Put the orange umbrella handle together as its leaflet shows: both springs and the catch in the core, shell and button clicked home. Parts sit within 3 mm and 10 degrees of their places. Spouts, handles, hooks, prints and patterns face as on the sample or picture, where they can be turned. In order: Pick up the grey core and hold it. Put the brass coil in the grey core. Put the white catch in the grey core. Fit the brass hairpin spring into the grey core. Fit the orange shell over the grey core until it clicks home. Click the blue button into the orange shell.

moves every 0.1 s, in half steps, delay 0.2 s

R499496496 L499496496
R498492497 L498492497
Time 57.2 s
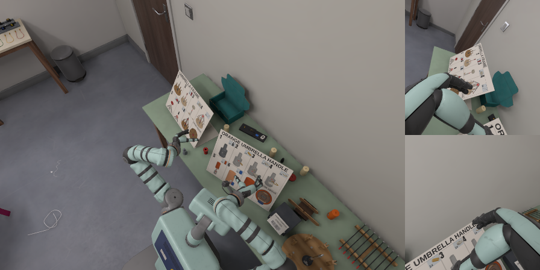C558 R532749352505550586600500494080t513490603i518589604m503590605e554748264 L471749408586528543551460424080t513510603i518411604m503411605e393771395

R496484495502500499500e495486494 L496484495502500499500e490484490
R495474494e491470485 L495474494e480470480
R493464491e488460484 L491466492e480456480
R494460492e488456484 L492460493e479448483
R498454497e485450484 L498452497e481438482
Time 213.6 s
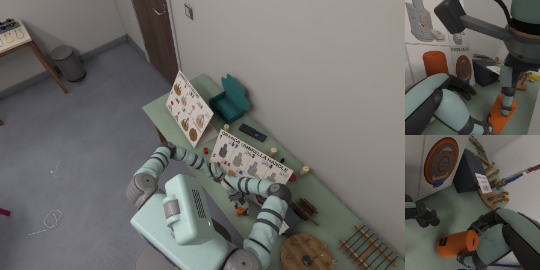C558 R530828340484597481580501440032t512517604i518562606m504561606e559737327 L526829356517543412402500481052t513493605i518428605m503428605e438768398

hold
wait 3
R501496496
R499494496499500498500
hold
R499498498499502498500
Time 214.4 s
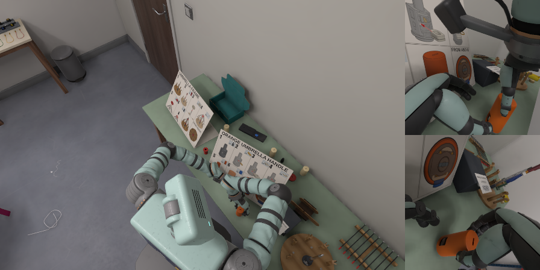C558 R530828340484597481580501440032t513517605i518562606m504561606e559737327 L526829356517543412402500481052t513493605i518428605m503428605e438768398

R499498498
R499498498501500498500
R499498498501500498500
hold
hold
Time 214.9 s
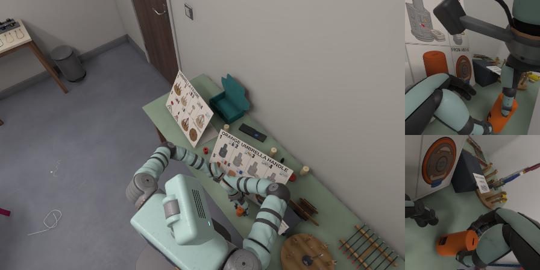C558 R529828339486597480579499439032t513517605i518562606m504561606e558737328 L526829356517543412402500481052t513493605i518428605m503428605e438768398

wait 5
R499500498
hold
R501500498
R501500498
hold
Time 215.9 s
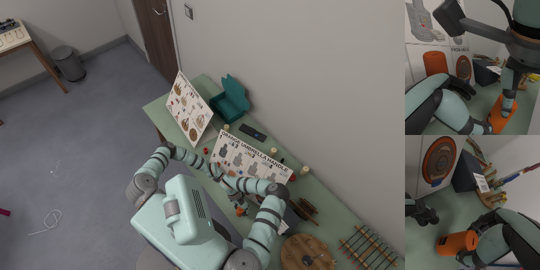C558 R529828339487597480579498439032t513517605i518562606m504561606e558737328 L526829356517543412402500481052t513493605i518428605m503428605e438768398

hold
R499500498
R499504498
R501504496
R501502496
hold
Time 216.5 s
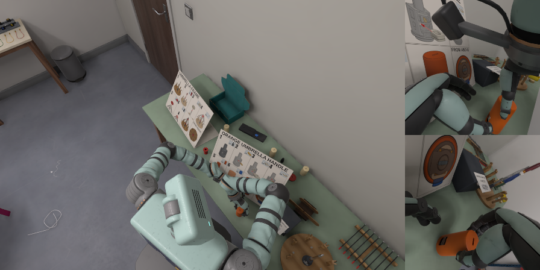C558 R529829339487597480579498439032t513517605i518562606m504561606e557738328 L526829356517543412402500481052t513493605i518428605m503428605e438768398

hold
Rt501510498i499492498m500497499
Rt500503500i500497500m500499500
Rt500499500i500501500m500501500
Rt500499500i500502500m500502500
Rt500498500i500502500m500502500
Rt500498500i500502500m500503500
Rt500495500i500505500m500506500
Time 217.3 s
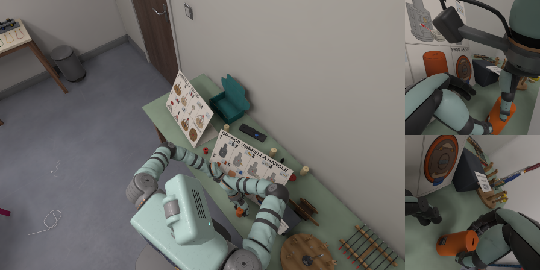C558 R529830339487597480579498439035t512515605i518564606m503562606e557738328 L526829356517543412402500481052t513493605i518428605m503428605e438768398

Rt500496500m500505500
Ri500503500
Rt500499500
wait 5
R499486498
R499474498t500503500i500497500m500496500 L501496496
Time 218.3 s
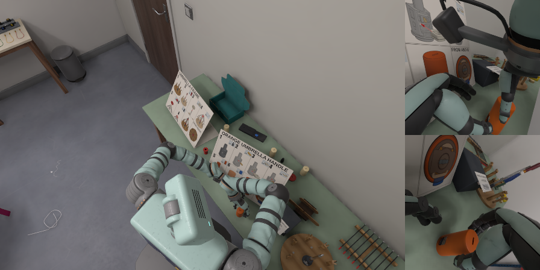C558 R529830339487597480579498439045t512510605i518568606m503568606e557738328 L526829356517543412402500481052t513493605i518428605m503428605e438768398

R501470498501500498500t500505500i500495500m500494500 L502498486501502498500
R501472498503500497500 L505500472502502499500
R499480496507500496500t500505500i500494500m500494500 L508502463
R499490496510500494500t500505500i500493500m500494500 L510504457502500499500
R499496498510500494500i500493500m500494500 L509506459
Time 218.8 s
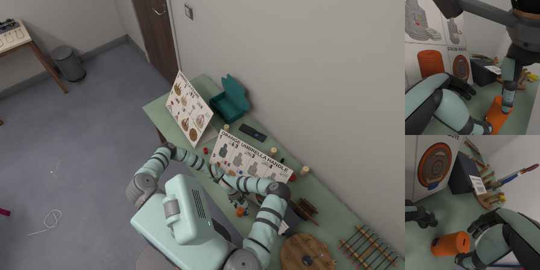C558 R529824339488598481579498439037t512514605i518564606m503563606e558734328 L527829353517544412402501482052t513493605i518428605m503428605e439769398

R499498498510500492500t500505500i500493500m500494500 L507506467
R501496496510500492500t500505500i500493500m500494500 L503506472
R499496496510500492500t500505500i500493500m500494500 L502508476
R499498498510500492500t500505499i500492499m500494499 L503506480
R499498498510500494500t500505499i500492499m500494499 L502504484t500497500i500502500m500503500
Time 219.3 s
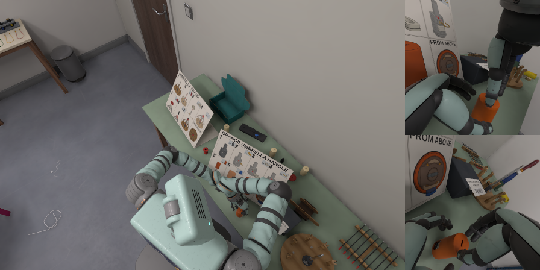C558 R530823339494599491579499439022t512520605i518555606m503555606e559732328 L529832343517544412402501482052t513493605i518428605m503428605e441773394

R499496496509500496500t500505500i500493500m500494500 L501502490t500495500i500505500m500505500
R499496496507500496500i500495500m500495500 Lm500505500
Rt500504500i500496499m500495500 Lt500495500i500505500m500505500
Rt500505500m500496500 Lt500496500i500505500m500505500
Rt500505500m500497500 Lt500496500i500505500m500505500
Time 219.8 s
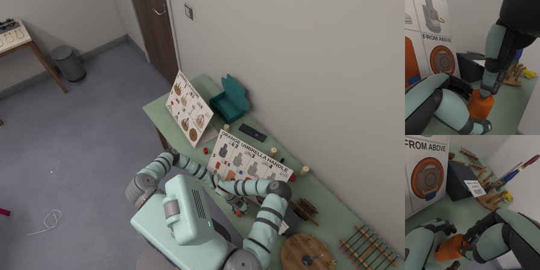C558 R529823339499600500579500439006t513527605i518545606m503546606e558732329 L530833340517544412402501482044t513489605i518432605m503432605e442775393

Rt500505500 Lt500496500i500505500m500505500
Rt500505500 Lt500496500i500506500m500505500
Lt499500500i500501500m500501500
Rt500505498i499497499m500498499 Lt500494499i500504499m500501499
Rt501510496i499493498m500496498 Lt501487497i500507498m500503498
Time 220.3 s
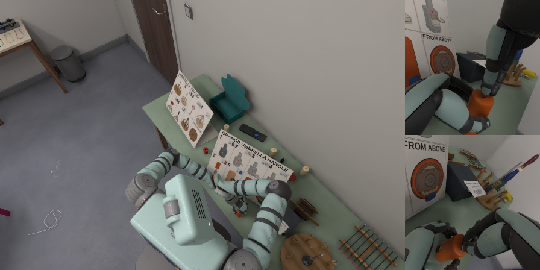C558 R529823339500600500579500439000t513533605i518542605m503542605e558732329 L530833340517544412402501482034t513485605i518438606m503438605e442775393

Rt502516493i498489496m500495497 Lt501482496i500510497m500505498
Rt501508497i499494498m500498499
Rt501502499i500498499m501500500 Li499511498m500506499
hold
Rt501502499
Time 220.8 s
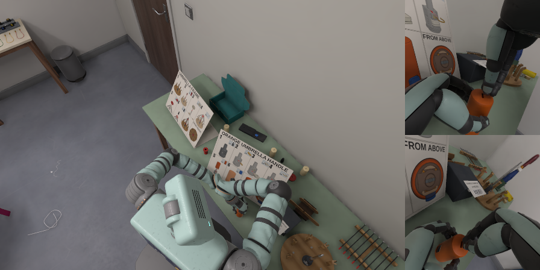C558 R529823339500600500579500439000t512536604i517542605m503540604e558732329 L530833340517544412402501482032t513484604i518439605m503438605e442775393

Rm500499500
hold
hold
R502504501
R504510501
R502512501
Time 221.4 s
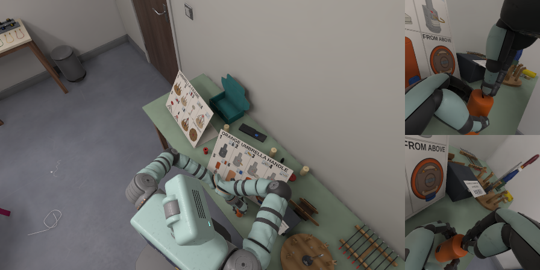C558 R530823339500600500579500439000t512534604i518542605m504541605e558732329 L530833340517544412402501482032t513484604i517439605m503439605e442775393

R501510498
R499514498t501508497i499495498m500498499
R499518498t502514494i499491496m500497498
R501524498t502516494i499490496m500496498
R501528498m500497498
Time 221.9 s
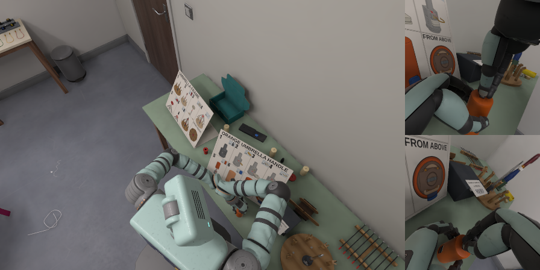C558 R530825340500600500579500439000t512535604i517541605m504540604e558733329 L530833340517545412402502482032t512484604i517439605m503439605e442775393

R501530496
R503532497
R502498499500500500500 L502498499
R502498499 Lt504484497
hold
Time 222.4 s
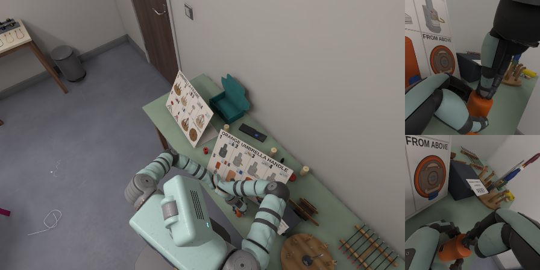C558 R529825340500600501579501439000t511538602i518537604m503540604e558734329 L529833340517544412402502481032t512483604i517439605m503438605e442775392

hold
hold
R499498498
R501486498 L500498500
R501468498 L500496500
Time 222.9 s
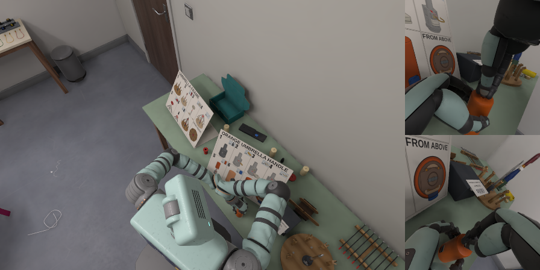C558 R530825340500600501579500439000t511539603i519538604m503540604e557733329 L530834340517545412402502482032t513484604i517439605m503439605e442775393

R499454498 L499492498t500483497
R499448498 L499488498
R499458498 L499484498
R499472498 L501482498
R501484498 L500482500
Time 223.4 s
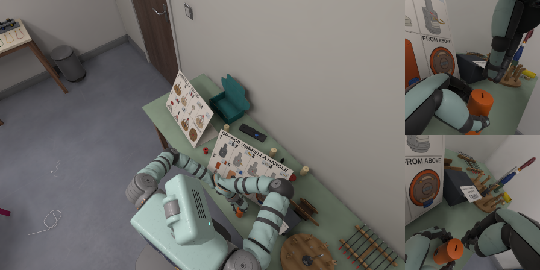C558 R530816340500600501579501439000t511539603i519539604m503540604e559726329 L530832340517544412402501482032t513484605i517439605m503439605e442775393

Rt502504499i498498499m500498500 L500486500
Rt501498500i499501500m500500501
Ri500501500 L499496498
hold
hold
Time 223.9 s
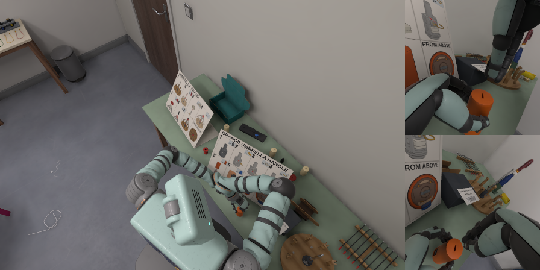C558 R530813340500600500579500439000t511537603i518541605m503541605e559723328 L530829340517544412402501482032t513484605i517439605m503439605e441773395

R497484497501498504500 L501504498504500501500
R493466496502496509500 L501510498506500500500
R498444493503492513500 L499512496506500500500
R508426488503488519500 L499512496506500502500
R531420486501486525500 L499510496504500501500
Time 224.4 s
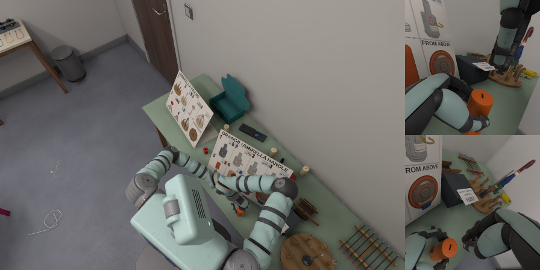C558 R529808340495600501580505441000t511536603i519541605m503541605e561721327 L530831340517547413402502482032t513484605i517439605m503439605e442773394

R556422486501486527500 L499508498t500487497i500508498m501504499
R573432485499488525500 L501504498t500496500i500503500m500501500
R579440484496488524500 L501500498t500501500i500499500m500499500
R578450486496490522500 Lt500501500i500498500
R576460488497492518500 Lt500501500i500498500m500498500
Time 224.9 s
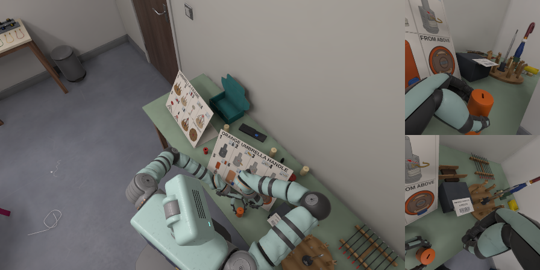C558 R541788336472596500584525451000t511536603i519541605m503541605e577704307 L530834340517549414402502482033t513485605i518439606m503439605e442774393

R563468490496492514500i500499500 Lt500502500i500498500m500497500
R550474493497494510500t500500499i500500501 L498498501t500505500i500494500m500494500
R535482495498496506500 L497492510t499508500i500491500m500492500
R520488495499498504500 L495484519t499506500
R507492498t500501500m500500499 L492480531
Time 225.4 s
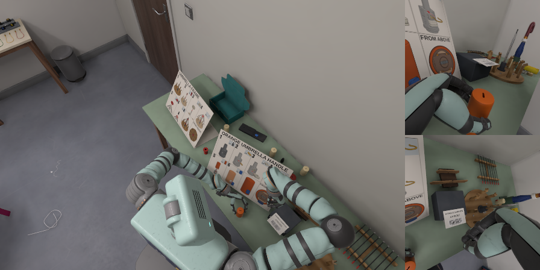C558 R559779333458591496582536456000t511536603i519542606m503541605e586697286 L530834341517549414402502482042t513489605i518434606m503434605e442774393

L490480537
R498498499 L489480541
L491482541
L493486533
Rm500499500 L494490521
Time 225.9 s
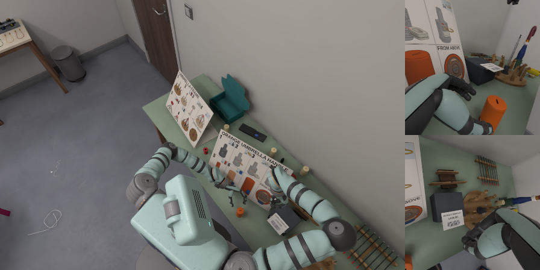C558 R561778333457590495582537457000t511535603i519541605m503541605e586697284 L528829350517549414402502482052t512493605i518428606m503429605e440769398

hold
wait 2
L498498499
hold
R496498499
hold
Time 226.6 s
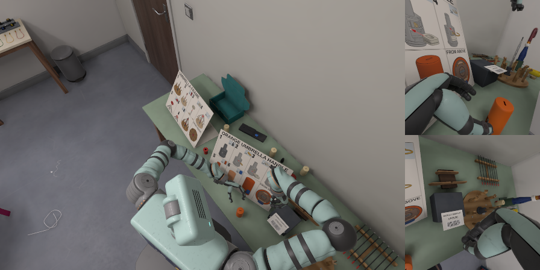C558 R561778333457590495582537457000t511535603i519541605m503541605e586697284 L527828354517549414402502482052t512493605i518428606m503429605e439766399

hold
R498496499
Ri500499500
B500500501
Rt501501500 B500502508
B501506520
B502509534
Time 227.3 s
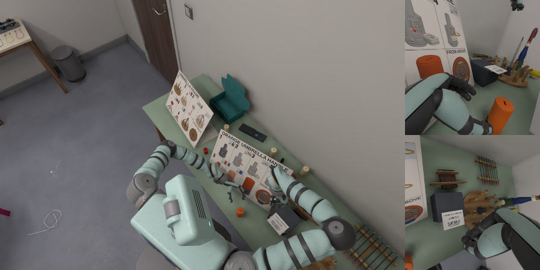C558 R561778334457590495582537457000t511536603i519541605m503541605e586697284 L527828355517549414402502481052t512493605i518428606m503429605e439766399

B502512547
B502516558
B503518565
B503519570
L499496497 B503519571
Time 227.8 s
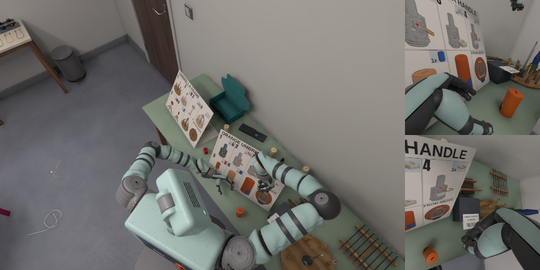C558 R547778354458590488588537472000t512536603i519541605m503541605e581697306 L510828369531549419406502465052t512493605i518428606m503429605e419766398

B503518569
B502517564
B502515557
B502513546
R501498496500500500500 B502509533
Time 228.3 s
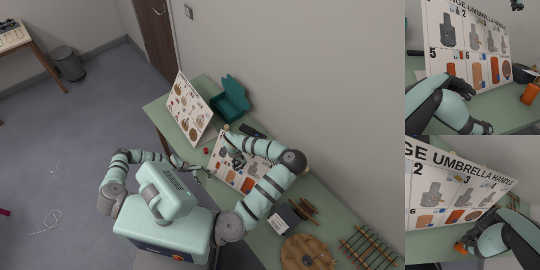C558 R520778380463590477593537495000t512536603i519541605m503541605e565697343 L480828384551549429419502442052t512493605i518428606m503429605e384766389

B501505519
Rt501502500 B501502509
B503500511
B506500523
B510501538
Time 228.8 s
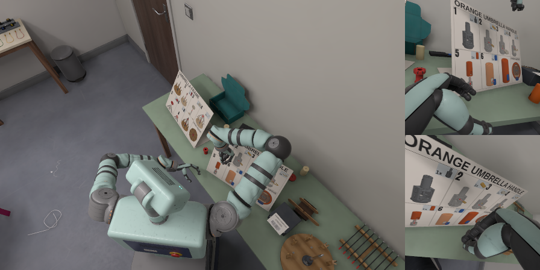C558 R508778387465590474593537504000t512536603i519542605m503541605e555697357 L469828388558549435424502435052t512493605i518428606m503429605e370766383

R496498504i499498499 B514502550
B517503560
B518503566
B519503570
B519503571
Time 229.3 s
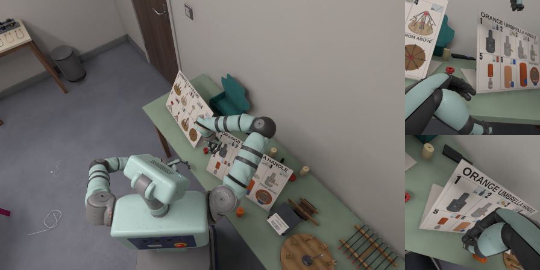C558 R492778404470590468591537521000t512536603i519542605m503541605e545697379 L453828398569549446437502422052t512493605i518428606m503429605e358766376

B518503569
B517502563
B515502555
B512502545
B508501532
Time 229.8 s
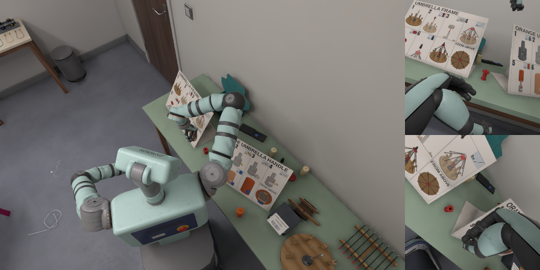C558 R463778421480590461582537543000t512536603i519542605m503541605e520697412 L426828406580549465459502409052t512493605i518428606m503429605e341766360

B505500517
hold
Rt500501499
hold
hold
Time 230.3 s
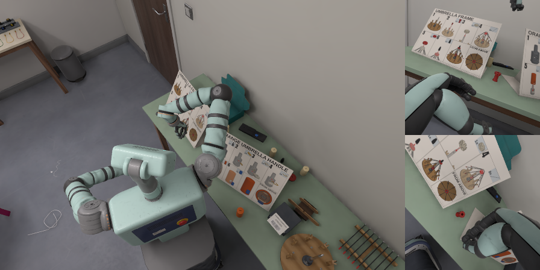C558 R453778425483590460578537550000t512536603i519542605m503541605e508696423 L418828406583549472467502406052t512493605i518428606m503429605e335766352

hold
hold
Rt500497501i500504501m501498498
Rt500486503i500518503m501492488
Rt498470504i499532503m502490472
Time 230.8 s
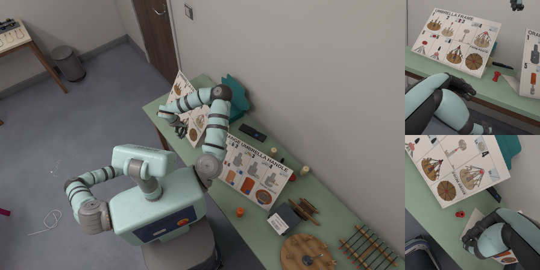C558 R453778425483590460578537550000t511536603i519542605m503541605e508697423 L418828407583549472467502406052t512493605i518428606m503429605e335766352

Rt497458500i496540499m501495465
Rt501467498i496531496m501502472
Rt502478496i496519495
hold
Rt502496499i498503499m500501497
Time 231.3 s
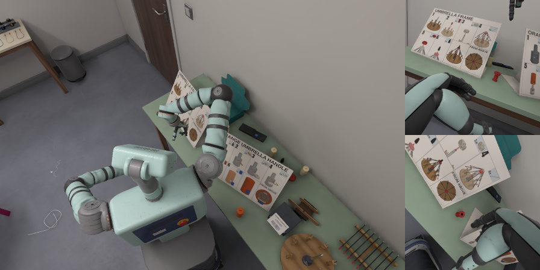C558 R453778425483590460578537550050t511496605i515584606m505534568e508697423 L418828407583549472467502406052t512493605i518428606m503429605e335766352

Rt501499500m500502497
R506494498t501505501i499491500
R515484502499502502500t500509500i499487496m500501499
R529474509497506505500t500511495i500489494
R552462517495508505500t500513489i500490488
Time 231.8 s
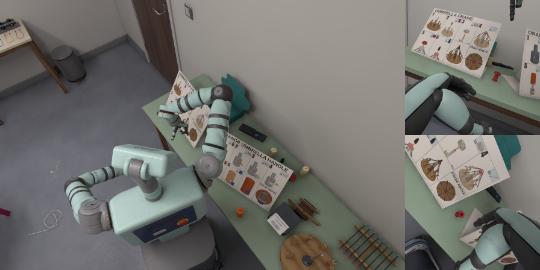C558 R454777425483590460578537550055t513492604i513584605m505537563e509696423 L418828407583549472467502406052t512493605i518428606m503429605e335766352

R569458527493510506500t500512487i501490490
R579466535493510506500t500511490i500489493
R583478540493508504500t501511495i501490498
R584490544492506502500t501510498i501490500
R584500546494504500500t501510499i501495500
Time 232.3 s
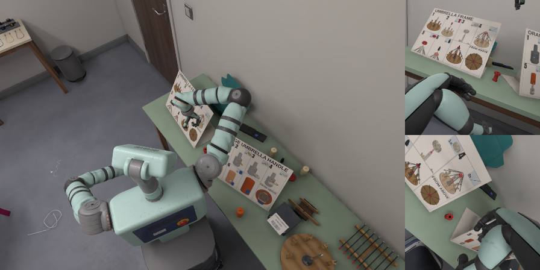C558 R471768433474586457580545541028t513511592i513566592m505537563e526694415 L418828407583549472467502406052t512493605i518428606m503429605e335766352

R584508546496504499500i500495500
R582516545497502497500t499498500i500498499m500500499
R581522543t499494500i500499500m500499500
R581528541499498496500t500499500i500499500m500499500
R580534537500496494500t500503500i500499500m500500501
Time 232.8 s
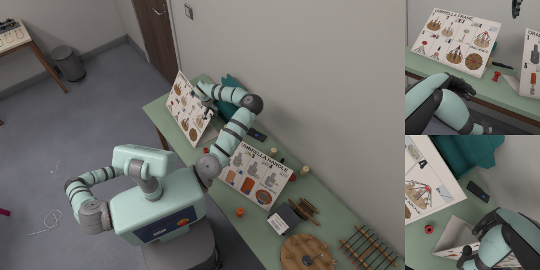C558 R494771446472583453581547535014t514520590i514557591m505537562e538698409 L418828407583549472467502406052t512493605i518428606m503429605e335766352

R577538536502496493500t501504500
R575542534504496493500t500503500m500501500e502516506
R574546530506494492500t501502499i501496499m500500499e500514506
R573550526508492492500t501500500i500499500
R572552523510490491500t500501500i500498500
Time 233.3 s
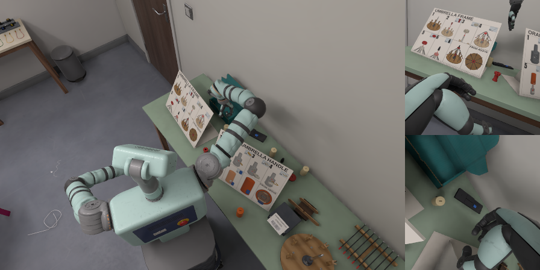C558 R517782457477585452582544538013t514521591i514556592m505537563e541703408 L418828407583549472467502406052t512493605i518428606m503429605e335766352

R572556521513488493500i500501500
R571558517514488492500i500501500m500500501e513534501
R568560513516488490500e513536501
R567564510516488490500
R563566504518486491500
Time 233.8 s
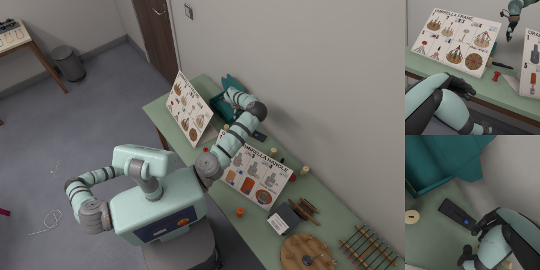C558 R538798463487590459580534549011t514522590i515555591m505536562e543709408 L418828407583549472467502406052t512493605i518428606m503429605e335766352

R562566500520484491500
R561568496522482490500
R559570495523482492500
R554568492523482492500
R547564490523484492500
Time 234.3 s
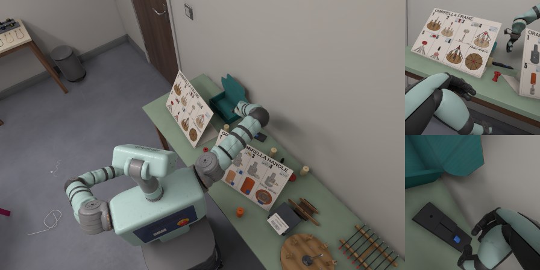C558 R557817465501596473574517565011t514522590i515556591m505536563e547718407 L418828407583549472467502406052t512493605i518428606m503429605e335766352

R536554488519486495500
R527540491515490496500
R516526492512492497500
R509514494
R503504497502498499500
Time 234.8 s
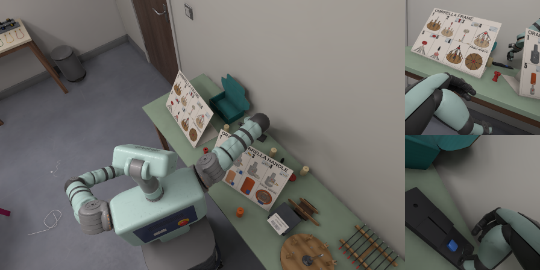C558 R568832463509599490566501575011t514522590i515556591m505536563e549727407 L418828407583549472467502406052t512493605i518428606m503429605e335766352

hold
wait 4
R497496497
hold
hold
R496510499
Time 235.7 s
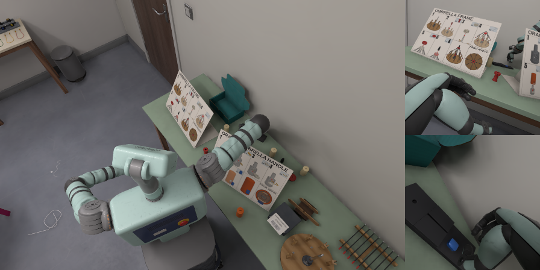C558 R569834463509599492565500576011t514522590i515556591m505536563e549729406 L418828407583549472467502406052t512493605i518428606m503429605e335766352

R494524500
R496530499
R498530499
R499524498501502498500
R499516496
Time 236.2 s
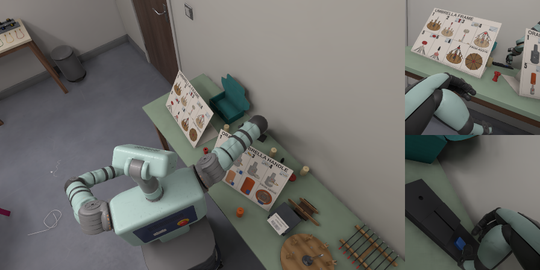C558 R568839463509599492565500576011t514522590i515556591m505536563e547733408 L418828407583549472467502406052t512493605i518428606m503429605e335766352

R499510496
R499504498
hold
R499500496
hold
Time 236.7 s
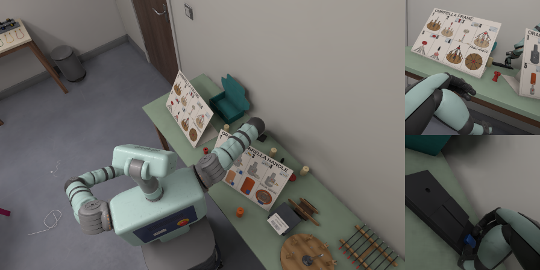C558 R569844463510599492566499575011t514522590i515555591m505536563e546738409 L418828407583549472467502406052t512493605i518428606m503429605e335766352

Ri499501501
hold
R499496498
R499492498t501503500i500499501
Rt500505500i500496501
Ri501495500
R499494496t500503500i501495500
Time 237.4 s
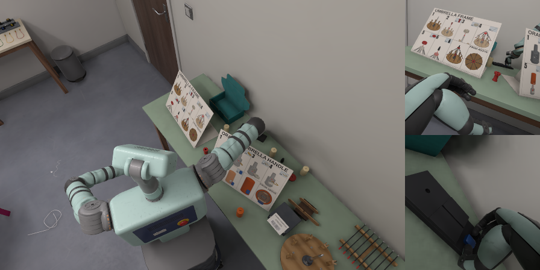C558 R569844463510599492566499575010t514524590i514556592m505536563e546738409 L418828407583549472467502406052t512493605i518428606m503429605e335766352

Ri501495500
Rt501500500i500497500
Rt500499499i500498498m500500499
Rt500502498i500497497m500500497
Rt500503498
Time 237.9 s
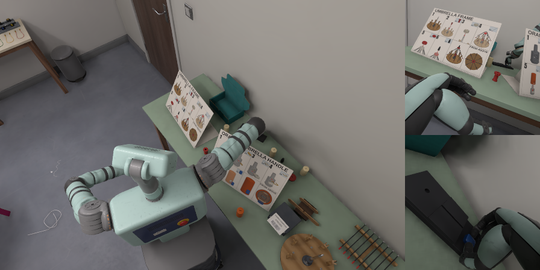C558 R569843463510599492566499575004t515526591i515550592m505536563e546737409 L418828407583549472467502406052t512493605i518428606m503429605e335766352

Rt501505498i501496499m500500497
Rm500500497
hold
Rt500504499m500500497
Ri500495498
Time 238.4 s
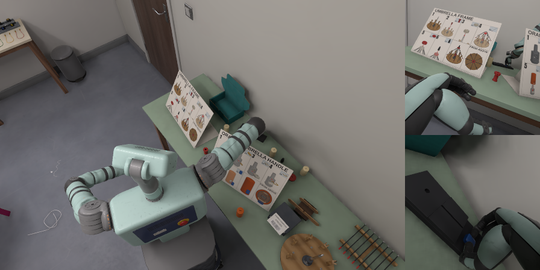C558 R569843463510599492566499575003t515527590i516549591m505536558e546737409 L418828407583549472467502406052t512493605i518428606m503429605e335766352

Rt500505499m500500497
hold
R499488498
R499476498t500505498m500501498
R495458497
